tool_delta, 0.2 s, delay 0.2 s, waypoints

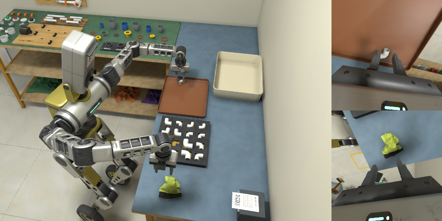R -27 1108 675, 0 100 0, 98 0 -19, 55. L 72 1242 1445, -1 100 0, -99 -1 13, 32. Base. Camera 1292, -1 73 68, 100 2 0

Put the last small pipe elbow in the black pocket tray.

R500501501500500500500 L501499524500500501500 B500500500
